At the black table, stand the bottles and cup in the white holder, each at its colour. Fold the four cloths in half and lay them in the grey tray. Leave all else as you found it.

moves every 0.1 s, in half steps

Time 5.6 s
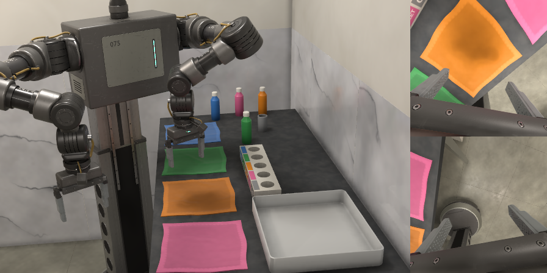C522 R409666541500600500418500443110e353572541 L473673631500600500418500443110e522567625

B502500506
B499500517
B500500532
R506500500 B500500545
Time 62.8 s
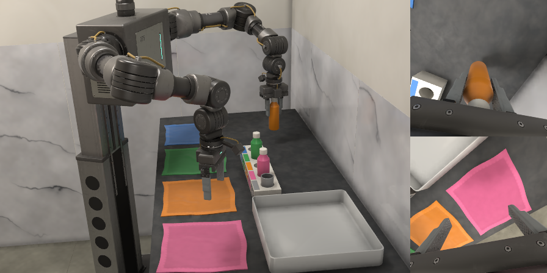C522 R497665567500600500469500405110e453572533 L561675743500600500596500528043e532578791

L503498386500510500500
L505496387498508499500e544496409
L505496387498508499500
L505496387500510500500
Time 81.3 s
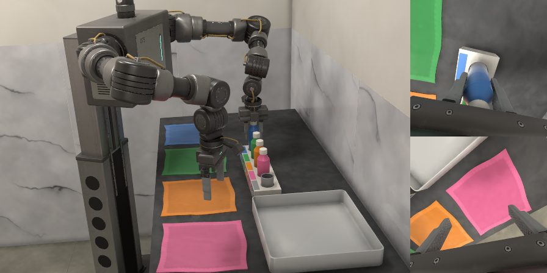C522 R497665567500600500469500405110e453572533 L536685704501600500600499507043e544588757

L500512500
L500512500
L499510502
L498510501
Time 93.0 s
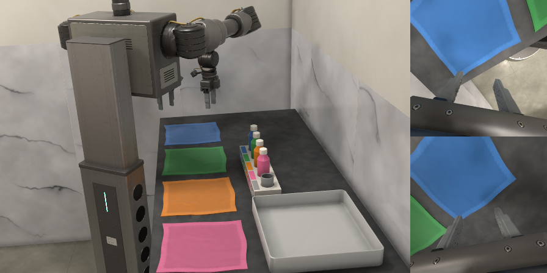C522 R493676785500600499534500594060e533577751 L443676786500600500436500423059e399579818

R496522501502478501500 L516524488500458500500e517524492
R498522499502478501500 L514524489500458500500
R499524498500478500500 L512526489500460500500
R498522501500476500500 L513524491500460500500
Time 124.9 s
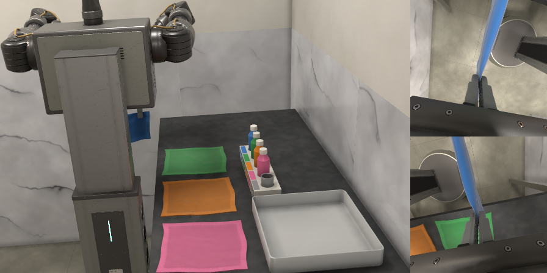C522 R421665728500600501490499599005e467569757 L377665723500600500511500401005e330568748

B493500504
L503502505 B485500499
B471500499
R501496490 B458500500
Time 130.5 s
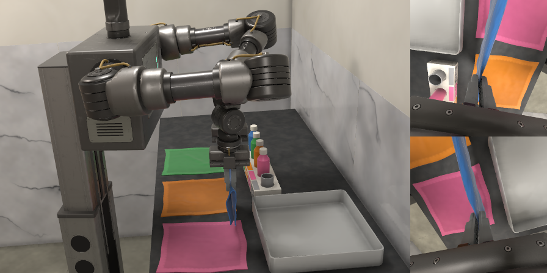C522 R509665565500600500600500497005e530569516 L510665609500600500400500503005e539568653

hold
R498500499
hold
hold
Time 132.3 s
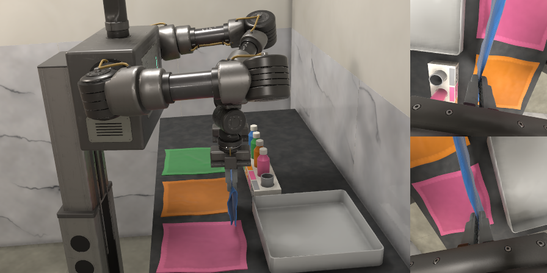C522 R510665564501600500600499497005e529569514 L511665608500600500400500503005e539568653

R539498487499498496500 L538496486499498496500
R553498482500498494500 L549496483500498494500
R563496479500498492500 L558496482500498492500
R569496477500498492500 L565496478500496492500
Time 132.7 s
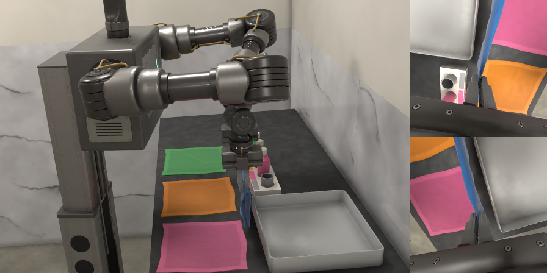C522 R520665561505600500600495499005e529568509 L520665605504600500400504502005e539567653

R574496476500496492500 L570496475500496492500
R576496475500496492500 L572496476500496492500
R576494475500496492500e493490475 L572496476501496490500e498490485
R578494475501498490500e492488477 L572494476499496489500e497490480
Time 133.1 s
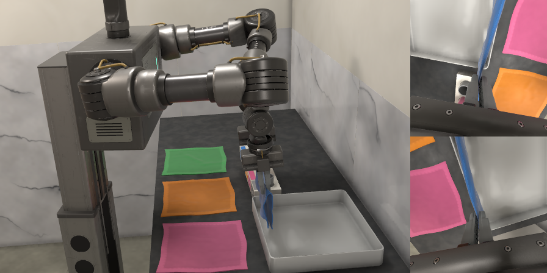C522 R535664556510600500600490501005e527567502 L535664600510600501400510499005e539566651

R578494475499498489500 L572494476499498489500e497492480
R578496475499496489500 L571496477500498492500
R578496475500496492500 L572496476500496492500
R578496475501496490500 L572496476499496489500
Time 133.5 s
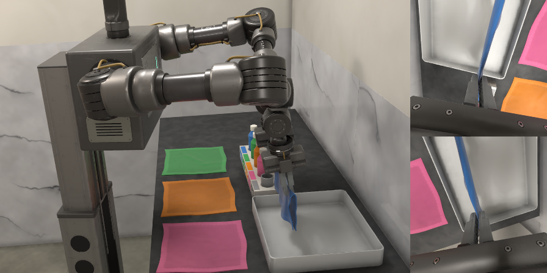C522 R550663552516599501599484504005e526566499 L549663595515599501401515497005e539565647

R578496475501496490500 L571498477499496489500
R579498480499496489500 L573500480501496490500
R580500482499498489500 L574502484501496490500
R579502488501498490500e505504512 L577504487499498489500e497506476
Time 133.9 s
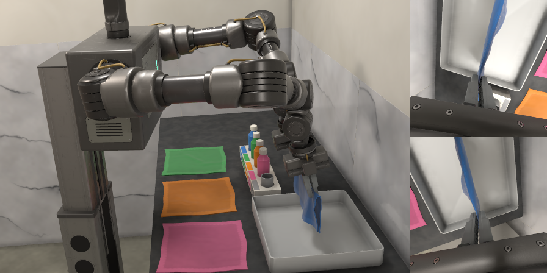C522 R566663547522598501597478506005e526568498 L564663591522598502403522494005e538567642

R580504490501498490500e506506516 L578506490500498487500e497508476
R581508493500498487500e508512521 L581508495502498488500e495514474
R580512497500500485500e509520526 L578510498502500488500e497520474
R577514502502500488500 L577512502500500487500e498520479
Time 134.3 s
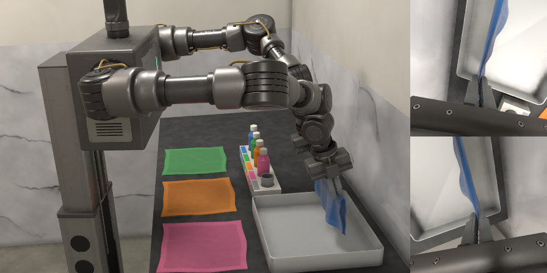C522 R582664546529596502595471507005e527570502 L579664589529596502404529493005e537569637

R570512504502500488500 L570514504500500487500
R561512506501500490500 L561512506502500488500
R549510504500500492500 L551510505501500490500
R537508503500500494500 L537508503
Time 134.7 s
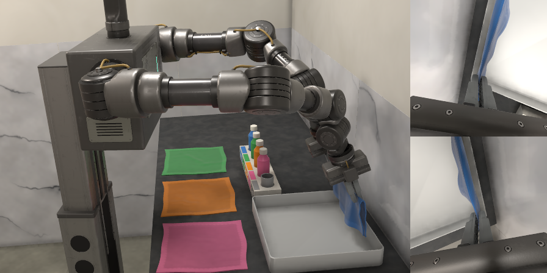C522 R595667547535594503593465507005e529575508 L592667590535593503407536493005e537574633

R525504501500500494500 L527506502499500496500
R512502502 L514502502
R506500502 L504500501501500498500
L499500502
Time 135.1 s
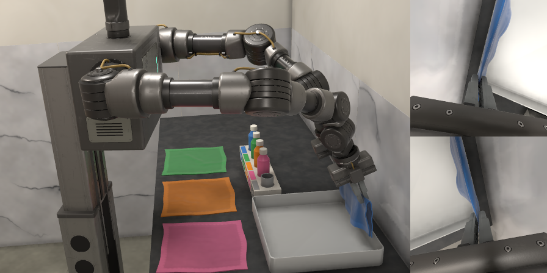C522 R599668547537593503593463507005e529576510 L596668590537593502407537493005e537575632

hold
hold
hold
hold
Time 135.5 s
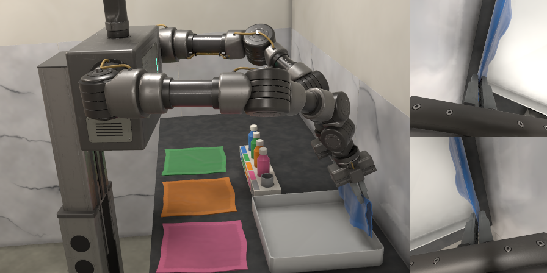C522 R599668547537593503592463507005e529576510 L596668590537593503407537493005e537575632

hold
hold
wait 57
R501504498 L500504500
R501512498501500498500 L500512500501500498500
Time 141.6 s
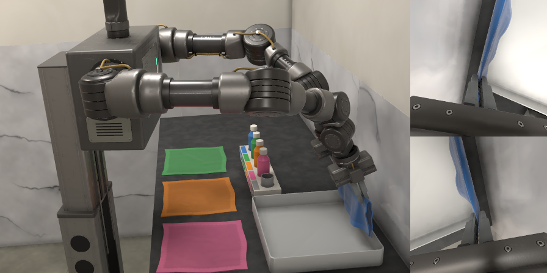C522 R599668547537593503592463507005e529576510 L596668590537593503407537493005e537576632

R501520498 L500520500e502524501
R501526498499500496500 L502526499501500496500e500532500
R502532499499502496500 L502532499e497536503
R502536499501502496500 L502536501500500494500
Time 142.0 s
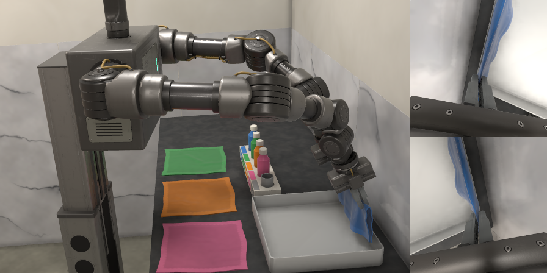C522 R599673547539592503592461507005e529580510 L596673590539592503408539494005e537581632

R501536498501500496500 L500536500
R499536498500500494500 L500534500502500494500
R495534496500500494500 L494534498501500496500
R488532497500500494500 L488534497500500494500
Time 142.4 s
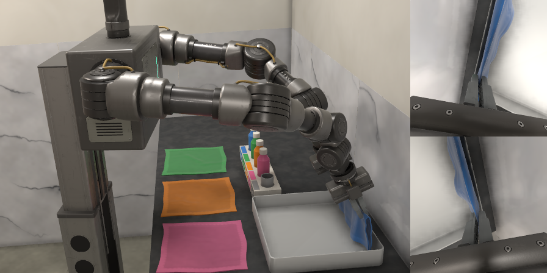C522 R599679546542591503591458506005e529585510 L596679590541591503409542494005e536587631

R484530497502500494500 L484532499500500494500
R480528498502500494500 L479530500502500492500
R476526497500500494500 L477524499502500492500
R474524496500500494500e495510482 L473524498500500494500
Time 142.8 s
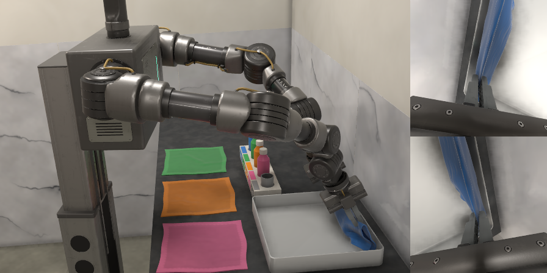C522 R595686546546589504589454506005e528589506 L592686590546589504411546494005e536591632

R473526498500500492500e496510486 L473524498500500494500
R473524498e494512484 L475524499500500494500
R473524498500500494500e493514481 L475524499500500494500
R475524499500500494500 L473526498500498494500
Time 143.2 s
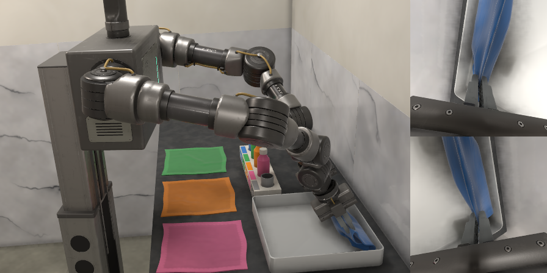C522 R590691545549587504587451506005e527591503 L587691589550587503413550494005e536594633

R473526498500500492500 L473526498502500494500
R476524497 L473524498502500494500
R474524496500500494500 L473524500502500494500e494530505
R475522499500500494500e489526482 L473524498500500494500
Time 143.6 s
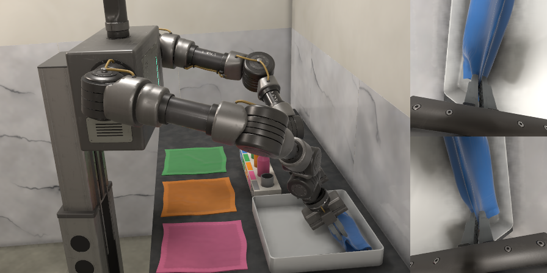C522 R585696545553585504584447506005e525595500 L582696589553585504416553494005e535598633

R473524498500500492500e484538476 L475524501500500494500
R473526498 L475524499500500492500
R476524497502500494500 L476522497
R478518496502500494500 L478520498502500494500
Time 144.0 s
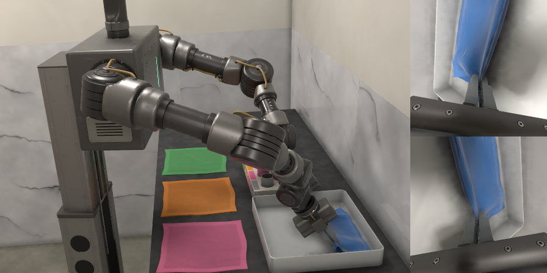C522 R580701545557582504582443506005e523601496 L577701588557582504418557494005e533603633

R482516499500500494500 L484516499
R487512500 L487512500501500496500
hold
L498502501
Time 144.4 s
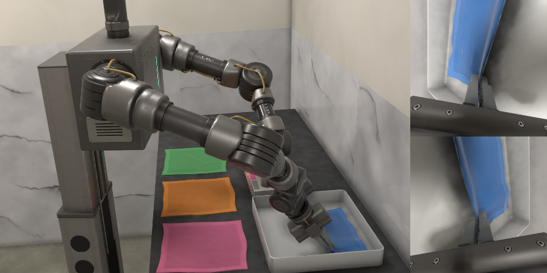C522 R577703545559581504581441506005e522603495 L574703588559581505419559494005e532606633

hold
hold
R492498498500500500503 L492498500498500499503
R484496497500500500519 L486496498498500499519
R480494496 L482494499
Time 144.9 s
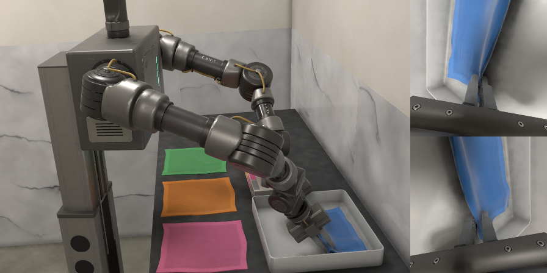C522 R576703544559581504581441506020e521603494 L573703588559581504419559494012e533606633

R481492501500500500508 L482490499500500500516
R475486499 L473486498
R469480499500500500504 L470480497499500502504
R470474497499500504500 L470474497499500504500
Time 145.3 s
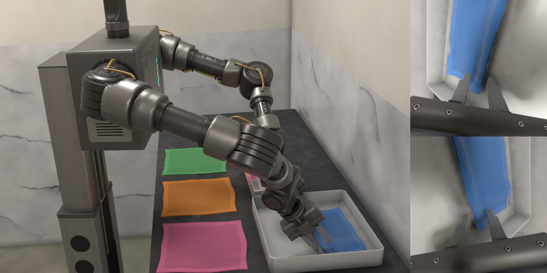C522 R572701544559581504581441506032e520602491 L569701588559581504419559494032e533605634

R475470499500500508503e505470491 L475470499500500508504
R484466499498500512500 L482468499500500513500
R488464498499500516504 L487464500499500516503
R490464499499500518500 L492462500499500516500
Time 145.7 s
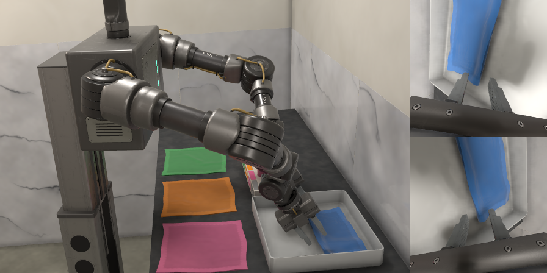C522 R567695544554584504584446506039e522596490 L564695587554584504416554494039e535600636

R492462498499500516503 L492464500499500516503e511462512
R492464500499500516500 L492464500499500516500
R492462500499500518503 L492462500499500518503
R492462500499500518500 L492462500499500518500
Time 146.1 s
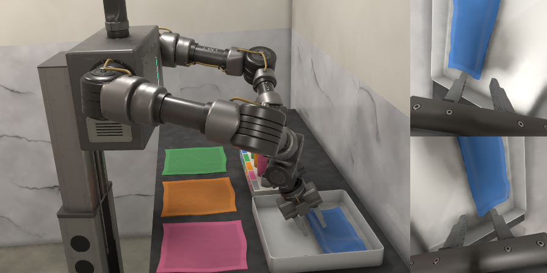C522 R565687543542591503590458506045e523589490 L562687587542591503410542494045e537593638

R493464502497500516503 L494462500499500518503
R494464500497500516500 L492462500499500516500
R492464500499500518500 L492462500499500516500
R492466500499500516500 L492468500500500515500e504470507
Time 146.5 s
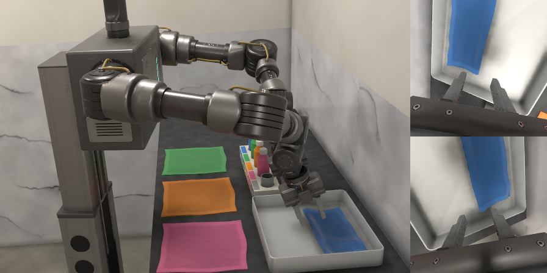C522 R564679543531595502595469507048e524582491 L561679587531595502405531493048e538588640

R494472500498500512500 L494474500498500512500e503468503
R498484501 L496484499
R500494500499500504503 L498494499499500504503
R500500500
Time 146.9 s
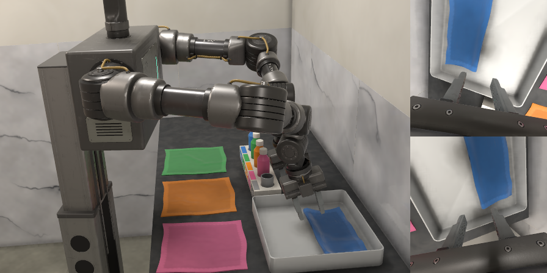C522 R563676543526597502596474507048e524579493 L560676587526597501404526493048e538583641

R500500500500500500500
hold
hold
hold
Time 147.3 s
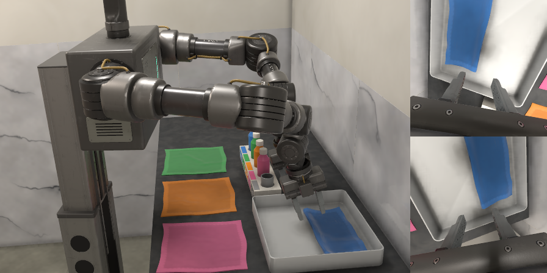C522 R563676543526597502596474507051e524579493 L560676587525597501404525493051e538583641

R500494508499496502500 L493496508499496502500
R499488518500494506503 L487490517501492504503e502486513
R495482530499488510500 L479484527500488508500e504476522
R493478538497486512504 L471480533498486512504e505470526
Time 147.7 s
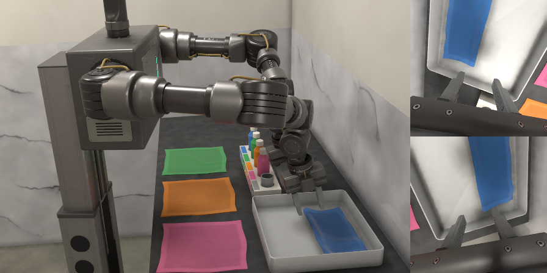C522 R562673547521598503597479513051e525578495 L557674591522598502403522487055e539581643

R493474546496482513500 L465476540495482515500
R491470550495480515507e515468555 L462472543495480515503e503454540
R493468552497478516500e513468560 L461470547497478518500
R491470552497480516500e511474560 L460470544497478518500
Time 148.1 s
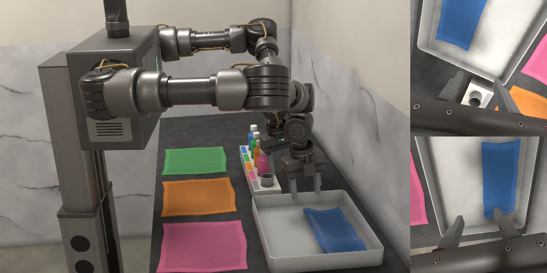C522 R561668557511599502596489526058e528572505 L549668599510599502404511473058e540573651

R492474548495482515500e510482559 L463472541497480516500
R493476544496482513500 L469472535498484514500e498476541
R494482536497486512500 L475480528498488512500e497476530
R495486524500490508503 L482486520500490508503
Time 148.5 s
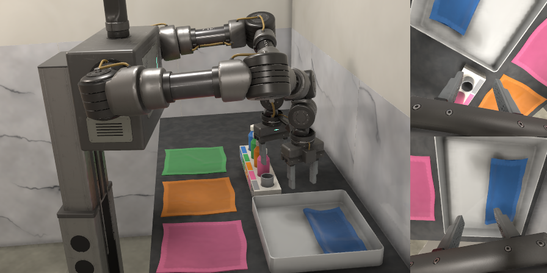C522 R560663565501600500593499537058e530569516 L543663606502600501407502463058e539569660

R496492513 L489492509499494504500
hold
hold
hold
hold
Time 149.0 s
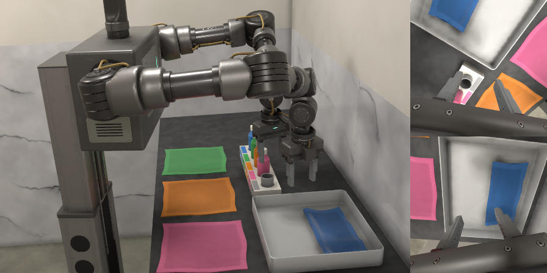C522 R559662566500600501592499538061e530568518 L543663607501600500408501461061e539569662

hold
hold
B500500502
B500500508
B500500516
